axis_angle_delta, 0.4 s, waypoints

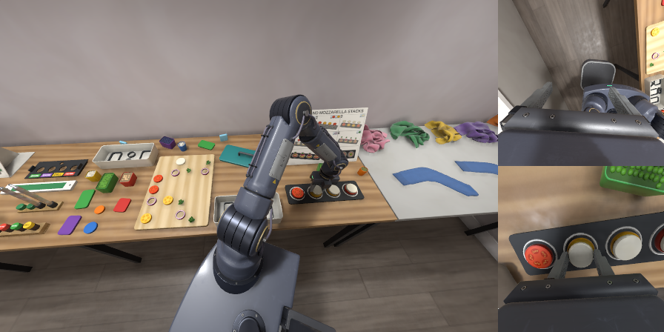R -181 -579 806, 0 1 -100, -93 -36 0, 49. L 334 270 1249, 0 0 -100, 0 -100 0, 110. Base. Head -70 52. Camera -4 -72 1523, 21 -58 -79, -94 -34 0

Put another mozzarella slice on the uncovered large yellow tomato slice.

right position: 0.0 0.0 -0.8; rotation: -0.92 -0.38 0.00 0.4; gripper: 6.6
left position: 0.0 0.0 0.0
base: 0.0 0.0 0.0
head: 0.1 -0.1
